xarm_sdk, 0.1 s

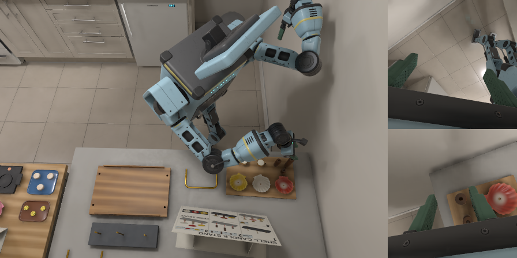R 554 84 171, 47 36 -81, 61 -79 0, 54. L 130 477 374, -1 0 -100, 0 -100 0, 110. Base. Camera 591 -582 1378, -34 30 -89, 69 73 -2
right.set_servo_cartesian([553.7, 84.4, 171.3, 179.8, -36.3, 37.7])
right.set_gripper_position(415)
left.set_servo_cartesian([130.3, 476.6, 374.3, 179.8, 0.7, -0.1])
left.set_gripper_position(850)
base.move(0.0, 0.0, 0.0)

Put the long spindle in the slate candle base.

right.set_servo_cartesian([556.3, 84.0, 161.1, 179.8, -36.3, 37.7])
